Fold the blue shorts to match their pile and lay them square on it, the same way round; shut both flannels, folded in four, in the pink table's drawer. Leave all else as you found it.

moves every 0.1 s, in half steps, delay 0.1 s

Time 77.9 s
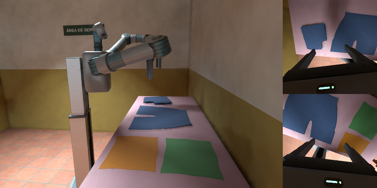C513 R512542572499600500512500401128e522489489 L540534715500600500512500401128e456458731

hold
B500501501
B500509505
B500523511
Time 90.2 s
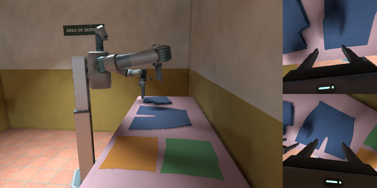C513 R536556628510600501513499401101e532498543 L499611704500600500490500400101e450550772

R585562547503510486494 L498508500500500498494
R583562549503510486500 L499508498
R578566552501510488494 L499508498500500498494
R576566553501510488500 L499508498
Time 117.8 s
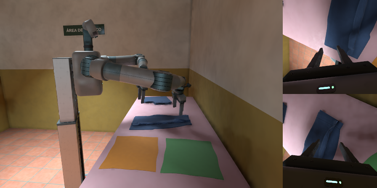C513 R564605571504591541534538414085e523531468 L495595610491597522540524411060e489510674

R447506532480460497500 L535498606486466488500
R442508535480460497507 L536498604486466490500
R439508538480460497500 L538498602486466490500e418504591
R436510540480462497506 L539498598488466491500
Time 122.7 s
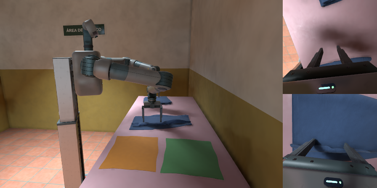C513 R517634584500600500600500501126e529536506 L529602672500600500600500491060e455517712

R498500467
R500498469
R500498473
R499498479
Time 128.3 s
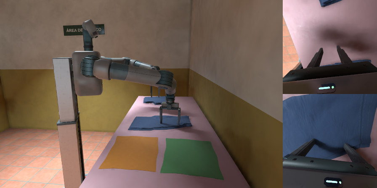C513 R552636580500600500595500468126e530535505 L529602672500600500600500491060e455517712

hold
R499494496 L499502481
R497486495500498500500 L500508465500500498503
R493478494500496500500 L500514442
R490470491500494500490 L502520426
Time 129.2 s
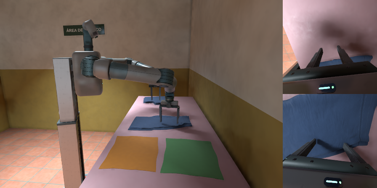C513 R550631578500600500596500472118e530531502 L530607658501600500600499491063e462519707

R440484468500488500500 L497530413500500500503
R435486465500488500490 L497532415
R433488465500488500500 L497532415
R434490467500488500491 L497536415
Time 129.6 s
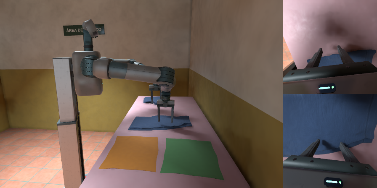C513 R541629574500600500598500478088e530529496 L530612644500600500600500491066e470522700

R439496472500488500500 L498538417
R444500478500488502491 L500540418
R449506481500490502500 L499544421
R454510484500492502496 L500548426
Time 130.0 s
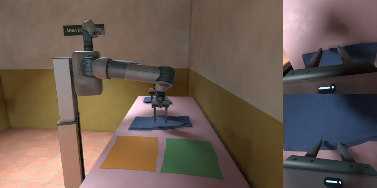C513 R531628569501600500599499485070e529528490 L530618630500600500600500491066e477527692

R466516489500492500500 L499554438
R477520494500494500500 L498558452
R486522497 L497552470
R494520499 L498542485
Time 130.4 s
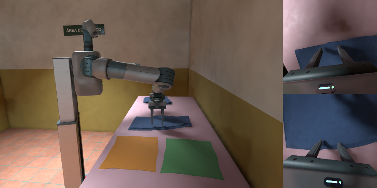C513 R525630567500600500599500490066e529530489 L530627619500600500600500491066e482533684

L498526493
R498506500
hold
hold
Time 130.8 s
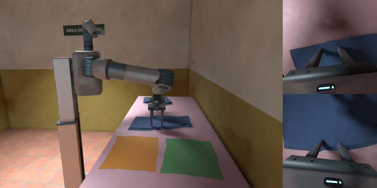C513 R525633567500600500600500490066e529532489 L530633617500600500600500490066e482537682

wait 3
R498498501 L500498502
hold
L500498502
hold
hold
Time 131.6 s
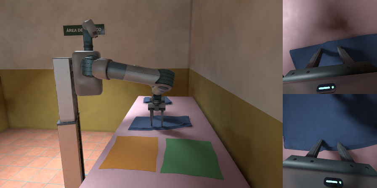C513 R525633567500600500600500490066e529532489 L530633617500600500600500490066e482537682

R498500500 L498500501
R498502500 L498502501
R498504500 L498506500
R498506500 L498508500
R498508500 L498508500
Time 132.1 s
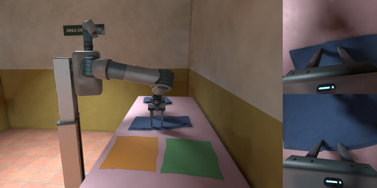C513 R525634567500600500600500490066e529532489 L530634617500600500600500491066e482537682

R498508500 L498508500
R498508501 L498508500
R498506501 L498508500
R498506500 L498508500
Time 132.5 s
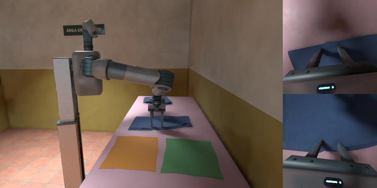C513 R525635567500600500600500490066e529533490 L530635617501600500600500491066e482538682

R498506500 L496508499
R498508500
hold
R498504500
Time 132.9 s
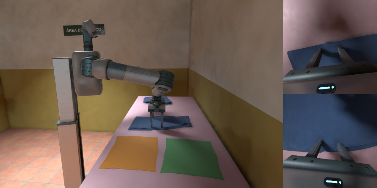C513 R525636567500600500600500490066e528534490 L530636617501600500600499490066e482539682

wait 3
R498504500500500500492 L498506501500500502492
hold
R498506500 L498504501
hold
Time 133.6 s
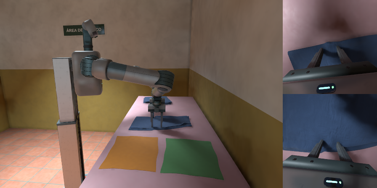C513 R525636567500600500600500490058e528534490 L530636617501600500600499490058e482539681

R498504500500500500494 L496504501500500500495
L496506501
hold
hold
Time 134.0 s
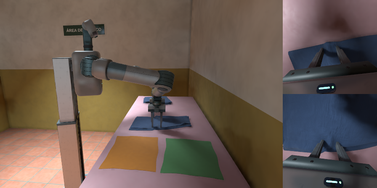C513 R525636567500600500600500490052e528534490 L530636617501600500600499490053e482539682

R498506500500500500494 L496506499500500502493
hold
R498504500
hold
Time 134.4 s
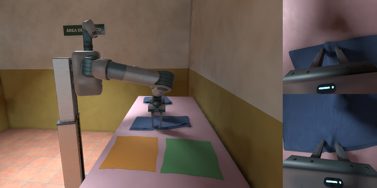C513 R525636567500600500600500490047e528534490 L530636617501600500600499490047e482539682

R498504500500500500493 L496504501500500500494
R498506500
L496506501
hold
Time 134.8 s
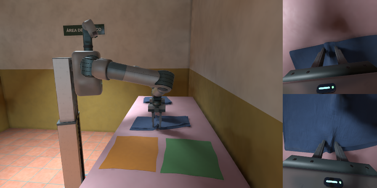C513 R525636567500600501600500490040e528534490 L530636617501600500600499490041e482539682

R498504500498500500494 L496506501501500502493
hold
hold
hold
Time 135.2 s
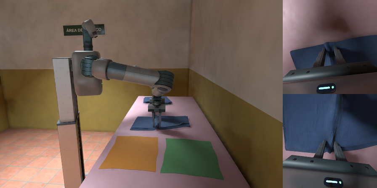C513 R525636567500600500600500490035e528534490 L530636617501600500600499490035e482539681

R499506498500500500493 L498506500500500500494
hold
hold
R498504500 L496506501
R498504500500500500494 L496506501500500502493
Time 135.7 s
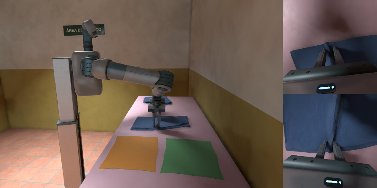C513 R525636567500600500600500490028e528534490 L530636617501600501599499490029e482539681

hold
R499506498
hold
R499504498500500500493 L496504501500500500493
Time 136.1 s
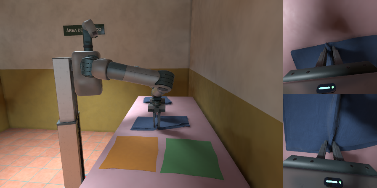C513 R525636567500600500600500490023e528534490 L530636617501600500599500490023e482539681

hold
R498506500 L498506500
hold
R498506500500500500493 L498506500500500500493
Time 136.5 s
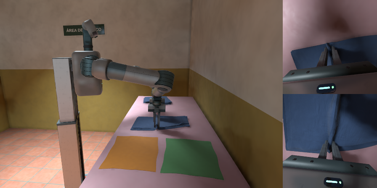C513 R525636567500600500600500490017e528534490 L530636617501600500599499490018e482539681

R498504500
hold
R498506500
R496506499500500500493 L498506500500500500494
hold
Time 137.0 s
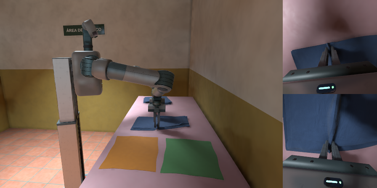C513 R525636567500600501600500490007e528534490 L530636617501600501599499490008e482539681

hold
L498504501
hold
R496504499
L498506500
R496506499
hold
hold
hold
R496504499
hold
R496506499
hold
L498504501
hold
hold
R496504499 L498506500
hold
hold
R496506499
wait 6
R496504499
hold
R496506499
hold
L498504501
hold
R496504499
L498506500
R496506499
hold
hold
hold
R496504499
hold
R496506499
hold
hold
hold
hold
R496504499
hold
R496506499
hold
L498504501
hold
hold
R496504499 L498506500
hold
hold
R496506499
hold
hold
hold
hold
R496498499 L498496501
R496488499 L498488501
R496474499 L498474500500498502500
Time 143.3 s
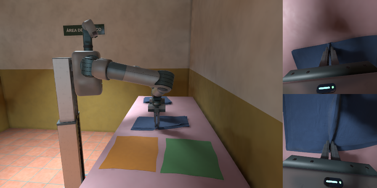C513 R525636567500600501600500490007e528534490 L530636617501600501599499490008e482539681

R496460499498500500500 L498462500
R496452499 L498452500
R496450499 L498450500
R498450500 L498450500498500500500
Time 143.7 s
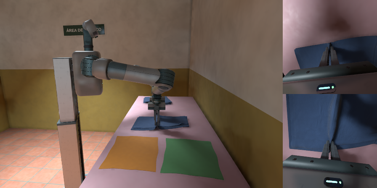C513 R525631567500600500600500490007e529531489 L530631617500600501600500490008e482536682

R498450500 L498452500
R498452501500500502500 L498452500
R498458501 L498458501
R498466501 L496466501500500502500
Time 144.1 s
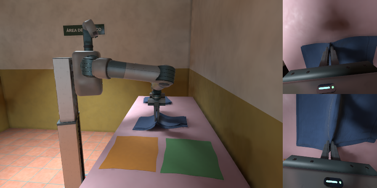C513 R525623567500600500600500490007e529526488 L530623617500600500600500490008e482532684

R498472500 L498472501
L498482500
hold
hold
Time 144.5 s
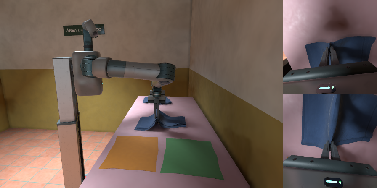C513 R525618567500600500600500490007e529523487 L530618618499600500600501490008e482529685

hold
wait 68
R498494500 L498496500
R498484500 L498486500
R498472500 L498472500
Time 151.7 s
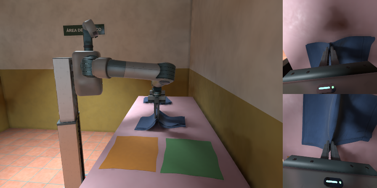C513 R525618567499600500600501490007e529523487 L530618617499600500600501490008e482529685

R498454500 L496454499
R498442501 L496440499
R496432501 L496432499500500498500
R496430499 L497428497
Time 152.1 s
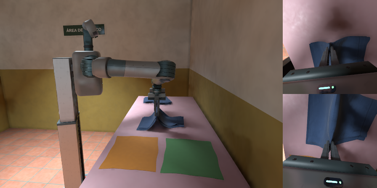C513 R525612567500600500600500490007e529519487 L530612617499600499600500490008e482526685

R496428499 L498428500
R498428500e499450498 L498428500
R498428500500500498500e497452495 L496430499
R498428501e497468497 L496428499502500500500e502456499
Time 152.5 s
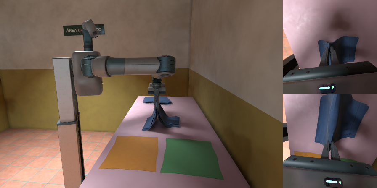C513 R525601567500600500600500490007e529512486 L530601617500600500600500490008e482519687

R496428499e497460497 L496428499e499456496
R496428499e496456499 L498426500e499456498
R498426500 L498428500e501460496
R496430499 L496430499e498462500
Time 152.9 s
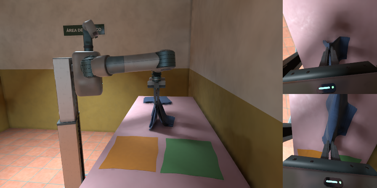C513 R525589568501600500600499490007e528505485 L530589617500600500600500490008e482512687

R498428500 L498428500
R496428501 L498428500
R498428500 L498428500
R496428499 L496428499
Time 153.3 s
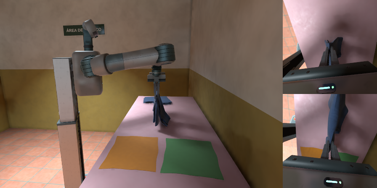C513 R525578568501600500600499490007e527498484 L530578617500600500600500490008e481505687

R498428500500502500500 L498428500500502500500
R497430497500506500500 L500430498500504500500
R498434491500512500500 L511434490500510500500
R496442484500516500500e487466484 L521440481500516500500
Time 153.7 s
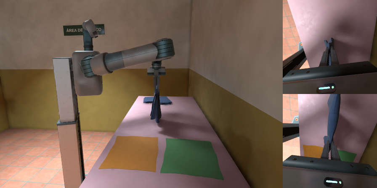C513 R525567568501600500599499489007e526492483 L530567617500600500599500489008e480499686

R498450477500520500500 L532450469500520500500
R497460472500522500500 L540460463500522500500
R497470470500524500500 L543470459500524498500
R497478470500526500500 L544478457500528498500
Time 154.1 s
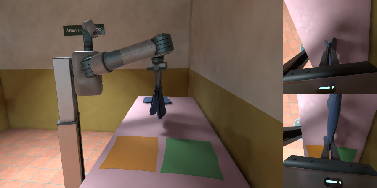C513 R524558564501600500598499479007e524486480 L535558613500600500598500480008e483495681

R497484472500528500500 L546484458500530498500
R497486472500530500500 L546486456500530500500
R496490474500530500500 L547490454500530500500
R498492475500530500500 L545492451500530498500
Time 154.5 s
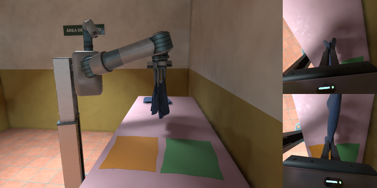C513 R524555560501600500593500464007e522485475 L543555606500600500593500464008e489495672

R498496475500530500500 L545496451500530498500
R500496477500530500500e490494481 L545496451500530498500
R500496477500530500500 L543498451500530498500
R501496480500530500500 L544498449500530498500
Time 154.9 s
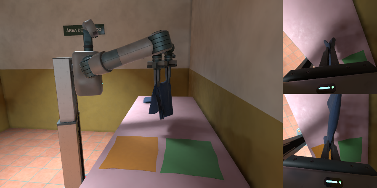C513 R525555555500600500586500449007e520484471 L551555598500600500586500449008e493495661

R501498480500530500500 L542498449500530498500
R500498482500530500500 L542496449500530500500
R502498482500530500500 L540496448500530500500
R502496484498530500500 L540496448499530498500
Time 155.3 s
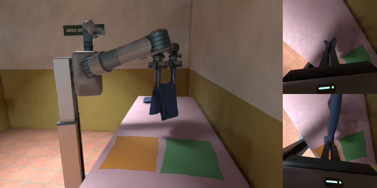C513 R525555552500600500576500435007e518483467 L558555589500600501576501435007e497496648

R504496484498530500500 L538498446499530498500
R504496484500530500500 L538498446499530498500
R506496485500530500500e493494488 L538496446500530498500
R506498485500530500500 L536496445500530498500
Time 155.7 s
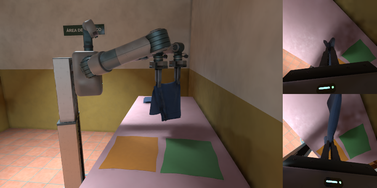C513 R526555549500600500563500423007e517483465 L565555580500600500563500423007e500497635

R507496487500528500500 L532496446500528498500
R504498491500526500500 L528498453500526498500
R504496493500522500500 L522498462500520498500
R503496497500516500500 L515498473500516498500
